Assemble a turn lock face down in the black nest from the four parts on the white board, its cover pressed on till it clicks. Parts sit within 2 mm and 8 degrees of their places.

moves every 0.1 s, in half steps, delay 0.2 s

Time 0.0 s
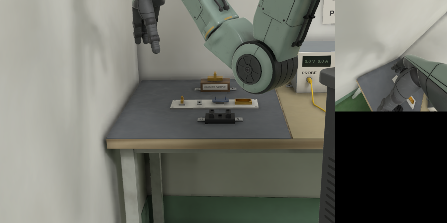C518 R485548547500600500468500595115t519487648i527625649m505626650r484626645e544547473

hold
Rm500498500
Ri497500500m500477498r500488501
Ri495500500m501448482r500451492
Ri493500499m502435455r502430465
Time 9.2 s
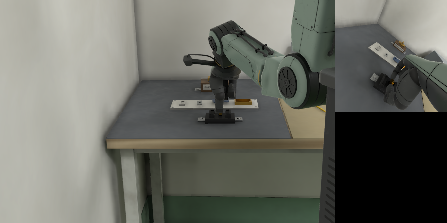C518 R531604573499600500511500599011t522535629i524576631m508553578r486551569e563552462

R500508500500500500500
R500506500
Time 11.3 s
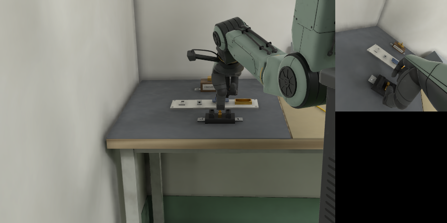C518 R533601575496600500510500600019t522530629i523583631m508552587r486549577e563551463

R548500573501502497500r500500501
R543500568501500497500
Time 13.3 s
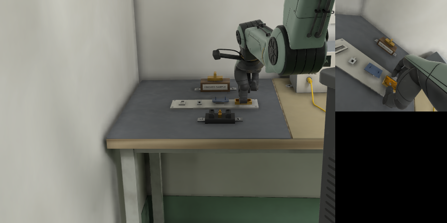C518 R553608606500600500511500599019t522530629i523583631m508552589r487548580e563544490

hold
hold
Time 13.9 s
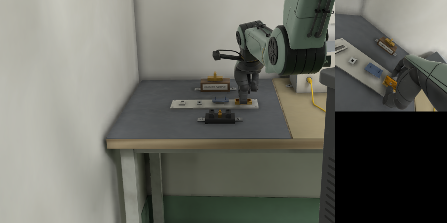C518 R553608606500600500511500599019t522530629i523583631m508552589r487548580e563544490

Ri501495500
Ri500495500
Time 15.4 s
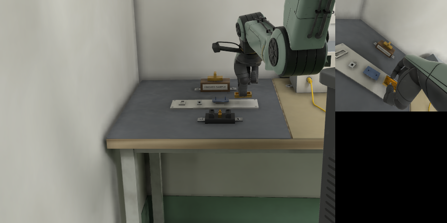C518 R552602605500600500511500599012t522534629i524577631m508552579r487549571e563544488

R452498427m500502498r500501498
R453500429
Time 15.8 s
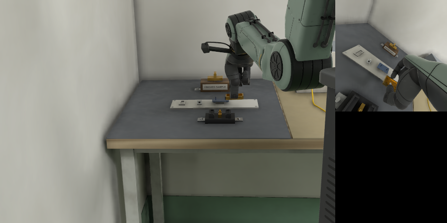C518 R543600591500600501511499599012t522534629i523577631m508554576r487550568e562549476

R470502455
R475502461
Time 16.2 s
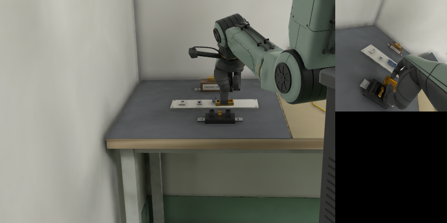C518 R534600577500600501511499599013t522534629i523577631m508555575r486552567e562551464

R492504488
hold
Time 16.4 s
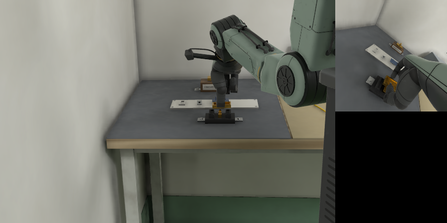C518 R532600575500600501511499599013t522534629i523577631m508555575r486552567e562551463

hold
hold
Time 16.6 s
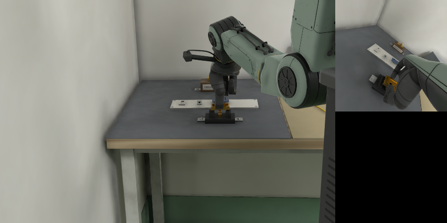C518 R531601573500600500511500599013t522534629i523577631m508555575r486552567e562551462

R500500500504498500500
R499502498509496500500
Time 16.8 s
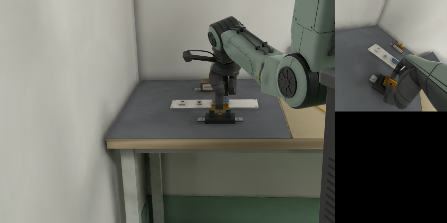C518 R531601573500600500511500599013t522534629i523577631m508555575r486552567e562551462

R501506497508498498500
R502508499507500497500
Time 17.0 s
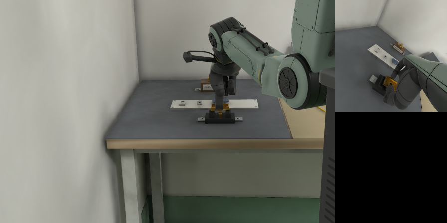C518 R531601573500600503510497599013t522534629i523577631m508555575r486552567e563552461

R498508501
R500506500
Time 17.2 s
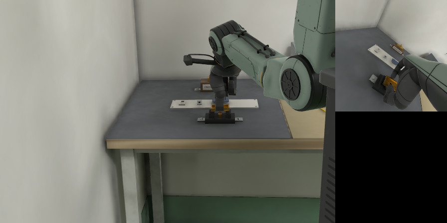C518 R531602573501600506510494599013t522534629i523577631m508555575r486552567e563552459

R497502499
R496502497
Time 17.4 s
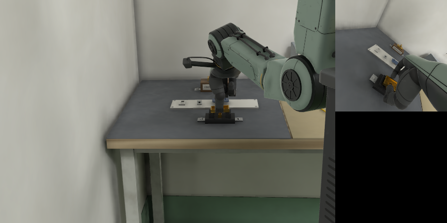C518 R531603573501600507510493599013t522534629i523577631m508555575r486552567e563552459

R499502498499500503500
R500502500499502507500
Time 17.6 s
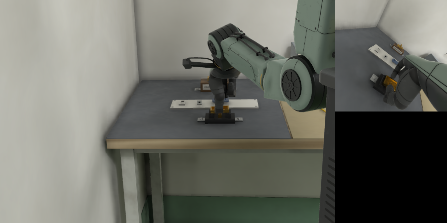C518 R531603573501600507510493599013t522534629i523577631m508555575r486552567e563552459

R501504502494502507500
R502504504489500505500
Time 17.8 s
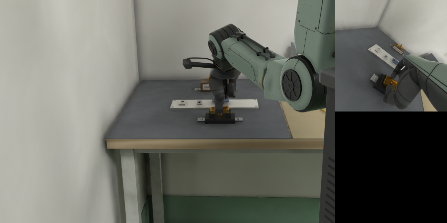C518 R531603573500600506510494599013t522534629i523577631m508555575r486552567e564552459

R501502502490500502500
hold
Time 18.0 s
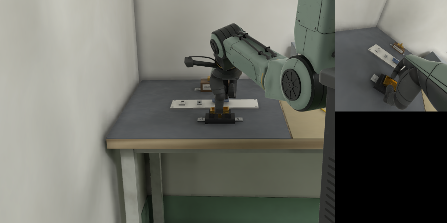C518 R531603573497600504511497599013t522534629i523577631m508555575r486552567e564552459

hold
R500502500t500504498i501494497
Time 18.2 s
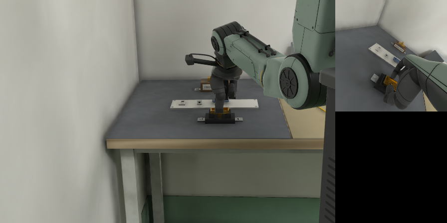C518 R531604573496600501511500599013t522534629i523577631m508555575r486552567e563552461

Rt500501499i500498499
R500500500t500499500i500501500
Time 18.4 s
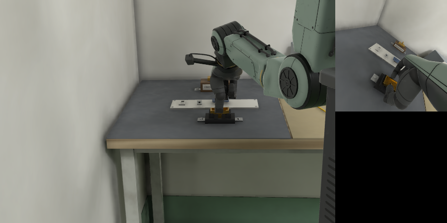C518 R531604573496600500511500599013t522534629i523577631m508555575r486552567e563552461

R500498500
R500492500t500498500i500501500
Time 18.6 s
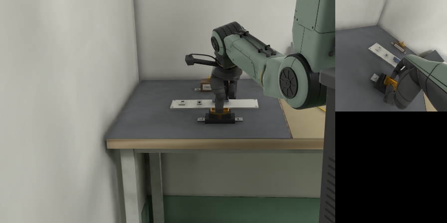C518 R531604573496600500511500599013t522534629i523577631m508555575r486552567e563552461

R500486500t500498500i500504500m500499503r500499503
R499482507502502499500t500499500i500503500m500498508r501497507
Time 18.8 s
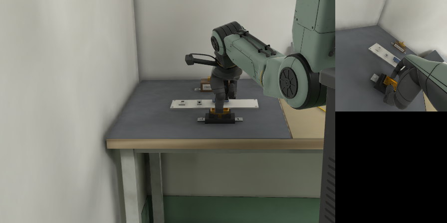C518 R531603573496600501511500599014t522533629i523578631m508555575r486552567e563552461

R494482516503506501500m500498509r501497508
R491488522506516504500t500501500i500500499m500499509r501498508
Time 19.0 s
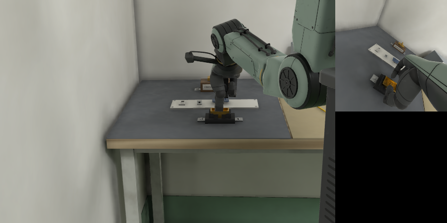C518 R531601574496600501511499599016t522531629i523580631m508553578r486550570e563552462

R490496527511526508500m500500506r500500505
R490500527511530510500m500500504r500500504
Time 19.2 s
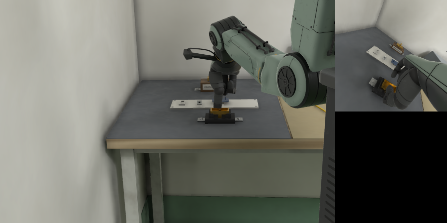C518 R530600576496600502515498599016t522532629i523581631m508552583r487549575e562551463

R491500524513532509500m500500503
R490500525512532507500
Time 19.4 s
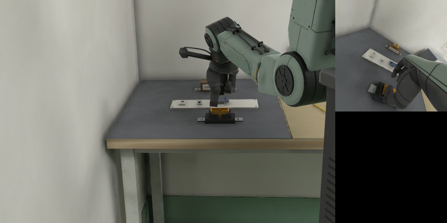C518 R529600580492599509529494596015t522532629i523580630m508552588r487549578e561551465

R490500527512532507500
R489502527513530509500
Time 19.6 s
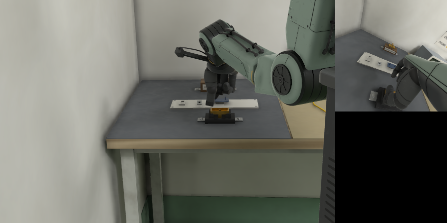C518 R528600582490599513538491592015t522532629i523580630m508552589r487548579e560551465

R490502525513530509500
R490500525511532508500
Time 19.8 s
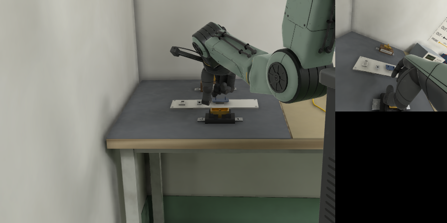C518 R527600585489598519549489586014t522533629i523580630m508552590r487548580e559550467

R490500525511532508500
R488500526513530509500
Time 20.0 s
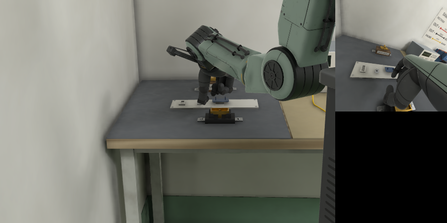C518 R526600588488596525559487579014t522533629i523580630m508552590r487548580e557550470

R488502526513530509500
R490502525512532507500
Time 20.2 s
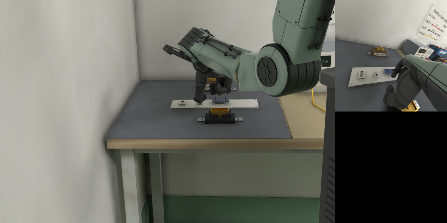C518 R524600592488594532571485569014t522533629i523580630m508552590r487548580e553548474

R489502527511532508500
R489504527511532510500
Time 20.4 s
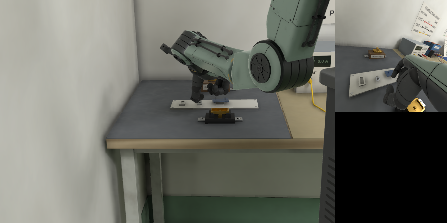C518 R523600595489592537578485561014t522533629i523580630m508552590r487548580e552548476

R488504526513532509500
R488506526511532508500
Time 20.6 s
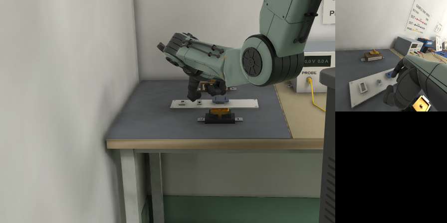C518 R522600599491590544587486548014t522533629i523580630m508552590r487548580e547544483

R488506526511530508500
R489510523511530508500
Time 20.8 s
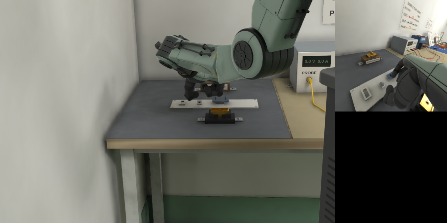C518 R521601602494587549592487536014t522533629i523580630m508552590r487548580e542541488

R490516520511530508500
R492516517510522506500
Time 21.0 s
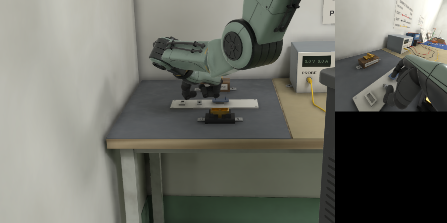C518 R520602604496585552595488527014t522533629i523580630m508552590r487548580e540539491

R494514512504512505500
R498508505501506502500
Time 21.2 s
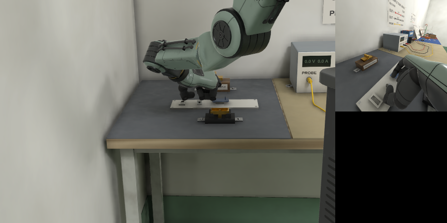C518 R519604607500582557598490515014t522533629i523580630m508552590r487548580e534533499

hold
hold
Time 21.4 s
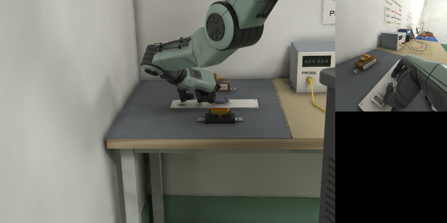C518 R518605608501582557599491512014t522533629i523580630m508552590r487548580e533531501

hold
R502506499t500503500i500497500
R503510501t500501500i500499500
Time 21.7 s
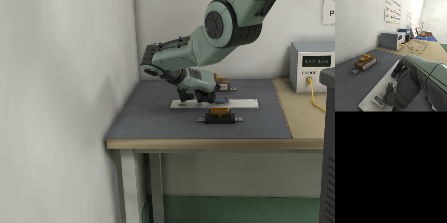C518 R518605608501582557599491512014t522533629i523580630m508552590r487548580e532530502

R504512503t500503499i500497499m500500498r500500498
R504510503t500501500i500498500m500501500r499500500
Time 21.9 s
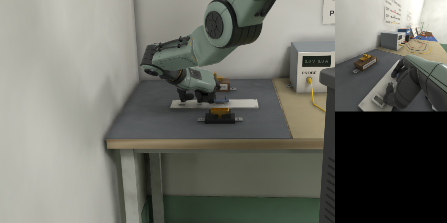C518 R518606607501582557599491512014t522533629i523580630m508552590r487548580e532530502

R503508501t500499500i500499500r500500501
R502506499t500501499i500498499m500500499r500500499
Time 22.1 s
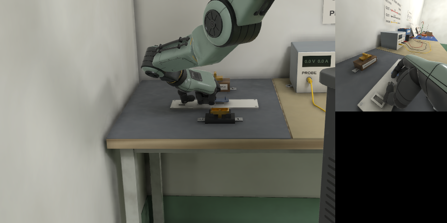C518 R519607608501582557599491512012t522534629i523579630m508552589r487548579e532529503

Rt500501500i500498500m500500501r500500501
R500502500t500501500i500499500m500499500r500501500
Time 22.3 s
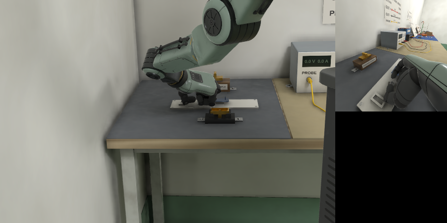C518 R519608608501582557599491512011t522535629i523577630m508553589r486548579e531529503

Rt500503500i500497500m500500499r500500499
Rt500500501i500501500m500500501r500500501
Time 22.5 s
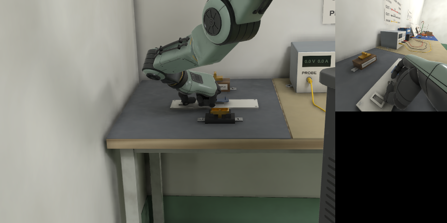C518 R519608608501582557599491512009t522536628i524576630m508552589r486548579e531529504

Rt500502500i500499500m500501500r500499500
Rt500499500i500501501m500500501r500500501
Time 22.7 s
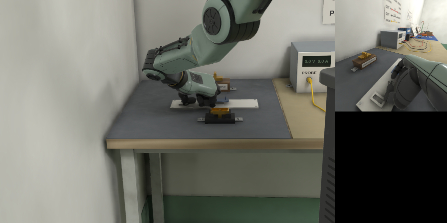C518 R519608608501582557599491512008t522537628i524575630m508552588r487549579e531529504

Rt500501499i500499500
Rt499500500i500499500
Rt500504500i500496500
Ri500495500
hold
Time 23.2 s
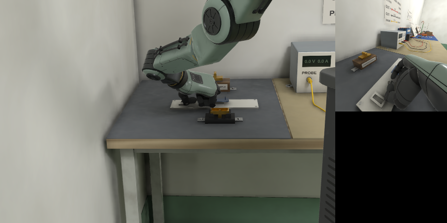C518 R519608608501582557599491512007t522537628i524575630m508552589r486548580e531529504

Rt500503500i501495500
Ri501495500
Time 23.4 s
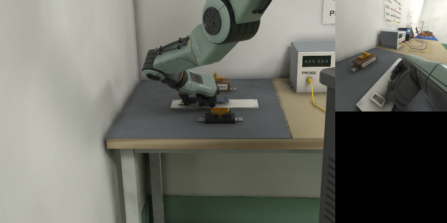C518 R519608608501582557599491512003t522540629i524572630m508552589r486548580e531529504

Rt500499500i500498500
Rt500500499i500498499m500500499r500500499
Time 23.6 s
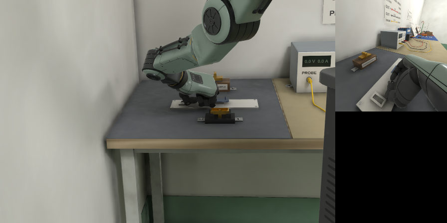C518 R519608608501582557599491512001t522541629i524570631m508552589r486548580e531529504

Rt500502498i500498498m500500496r500500496
Rt501503498
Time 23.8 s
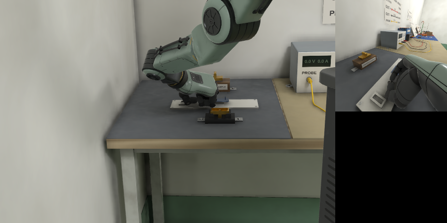C518 R519608608501582557599491512001t522540629i524569631m508552589r486548580e531529504

R500496500t501505498i501496498m500500496r500500496
R500492500m500500496r500500497
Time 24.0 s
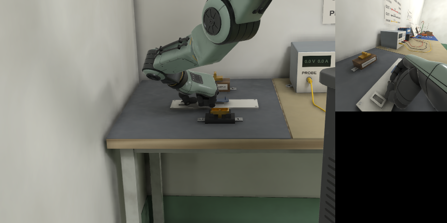C518 R519608608501582557599491512002t522540629i524569630m508552587r487549577e531529504

R500488500m500500496r500500497
R502484499m500500496r500501497
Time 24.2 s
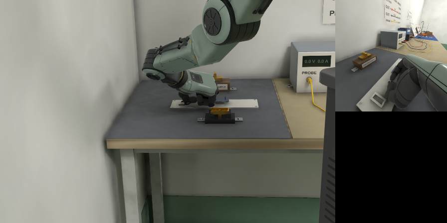C518 R519608608501582557599491512002t522540628i525569630m508552585r487549575e531529503

R503476496500498500500m500500496r500501497
R502472495497494499500
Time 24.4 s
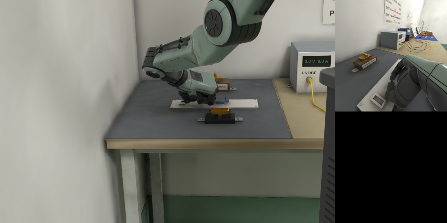C518 R519606608501582557599491512001t522540629i525569631m508553582r487549573e532530503

R505480487493482494500m500501498r500501498
R508488480489472492500
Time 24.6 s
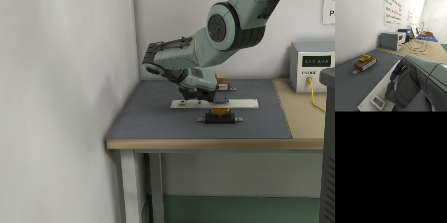C518 R519604607500583556599491513001t522540629i525569631m508553579r486549571e533532500

R511494477489470490500
R511496477490468489500
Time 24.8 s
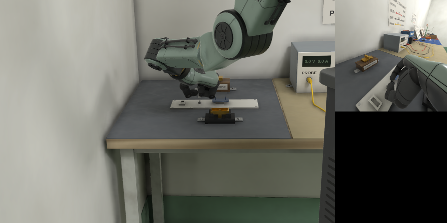C518 R520602605498585553597489522002t522540629i525569631m508553578r486550570e536535496

R511498477489468490500
R511498477489468490500
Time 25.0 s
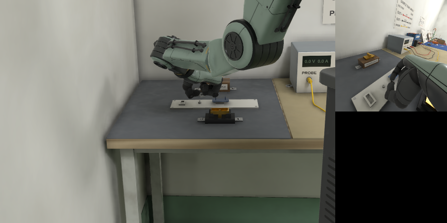C518 R521601603495587549593486534002t522540629i525569631m508553578r486550570e541540491

R509498478489468492500
R509500476489468490500
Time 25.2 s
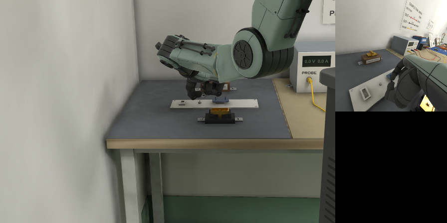C518 R522601600493590544587485546002t522540629i525569631m508553578r486550570e545543486

R509498476489468490500
R509498478489468492500
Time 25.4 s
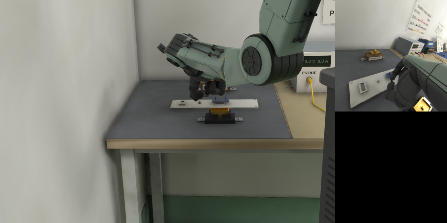C518 R523601597491592539580484557002t522540629i525569631m508553578r486550570e548545481

R509500478489468492500
R509500476489468490500
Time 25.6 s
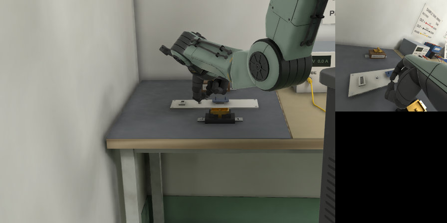C518 R524601594490594533572484568002t522540629i525569631m508553578r486550570e551547477

R509500476489468490500
R508500479489468490500
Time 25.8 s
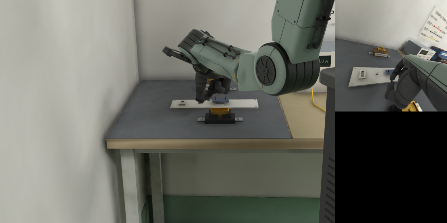C518 R525601591489596528562485577002t522540629i525569631m508553578r486550570e554548474

R509500478487468491500
R509498476487468491500
